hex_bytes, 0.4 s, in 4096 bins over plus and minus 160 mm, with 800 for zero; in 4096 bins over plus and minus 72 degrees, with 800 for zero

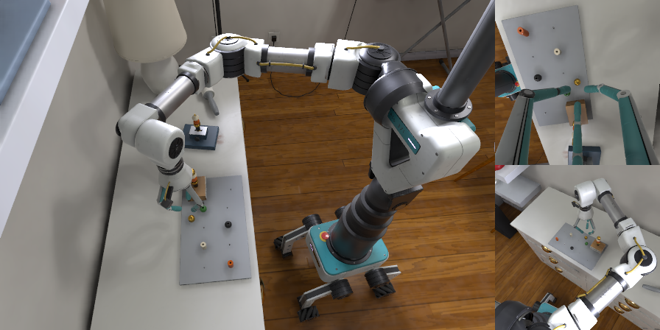R -183 790 397, 0 100 0, -83 0 56, 33, tips 0 -22 199, 19 11 200, -20 12 199. Camera 1689, -1 83 56, 100 1 0

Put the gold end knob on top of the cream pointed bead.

8127F5919800800800D05800800800800800800800800800
